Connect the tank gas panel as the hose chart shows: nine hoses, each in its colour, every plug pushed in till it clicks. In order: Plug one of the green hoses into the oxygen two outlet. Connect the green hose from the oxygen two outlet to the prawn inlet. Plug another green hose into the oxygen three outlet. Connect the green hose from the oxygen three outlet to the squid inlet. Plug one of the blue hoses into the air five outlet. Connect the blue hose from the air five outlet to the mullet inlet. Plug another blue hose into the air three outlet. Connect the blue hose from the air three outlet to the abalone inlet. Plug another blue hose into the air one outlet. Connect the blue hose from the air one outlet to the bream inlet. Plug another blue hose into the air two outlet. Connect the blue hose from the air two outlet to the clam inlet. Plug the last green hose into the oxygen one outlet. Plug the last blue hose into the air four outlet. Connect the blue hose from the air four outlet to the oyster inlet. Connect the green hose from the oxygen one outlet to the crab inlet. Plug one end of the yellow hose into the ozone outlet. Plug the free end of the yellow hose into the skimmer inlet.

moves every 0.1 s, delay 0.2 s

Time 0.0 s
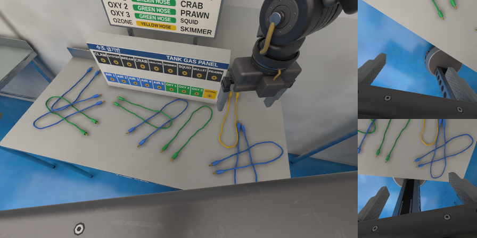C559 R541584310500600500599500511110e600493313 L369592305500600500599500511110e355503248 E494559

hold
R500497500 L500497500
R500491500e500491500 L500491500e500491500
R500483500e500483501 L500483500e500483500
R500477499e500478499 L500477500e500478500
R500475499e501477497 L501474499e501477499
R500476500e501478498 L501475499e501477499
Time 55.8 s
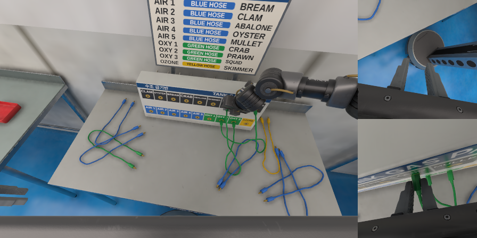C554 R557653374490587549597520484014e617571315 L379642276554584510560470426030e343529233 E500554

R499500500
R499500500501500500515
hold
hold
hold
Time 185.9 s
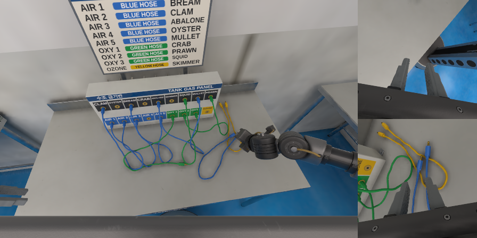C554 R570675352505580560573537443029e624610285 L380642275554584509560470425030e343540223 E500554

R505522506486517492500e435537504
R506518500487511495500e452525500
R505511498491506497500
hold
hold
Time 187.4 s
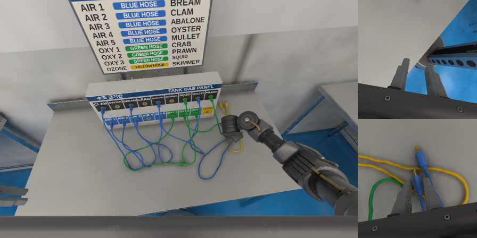C554 R574695363534589531554508416022e598623292 L380643275554584509560470425030e343540223 E500554

R502504501
hold
hold
R501501500500500500477
R501499500
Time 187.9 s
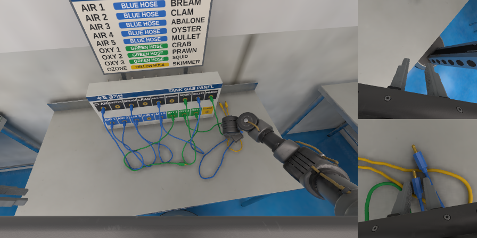C554 R575697364534589531554508416022e598623293 L380643276554584509559470425030e343540223 E500554

hold
hold
hold
hold
hold
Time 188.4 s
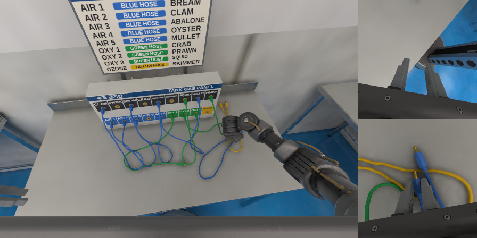C554 R575696364534589531554508416014e598623292 L380643275554584509559470425030e343540223 E500554

R498487498500499500500
R497472496501497499500
R496460491505494497500
R496454486508491496500
R497450484510489495500
R497450483510488495500
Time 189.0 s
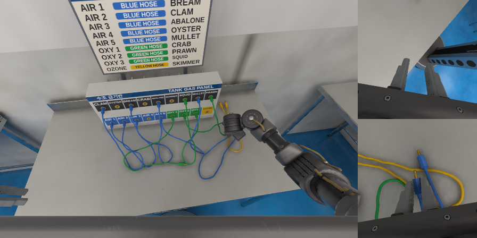C554 R574683361534586538560511421014e599627284 L380643275554584509559470425030e343540222 E500554

R497450483510488495500e494520463
R497453484510489496500e497515467
R497460486509491497500e497511476
R498469489507494498500e496508483
R498483495504496499500e497504491
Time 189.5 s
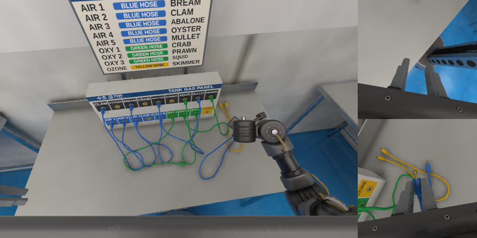C554 R572657352529575560577519439014e596637267 L380643276554584509559470425030e343540223 E500554

R499495499e500501498
Re501500501
hold
hold
R500499499 B500500501
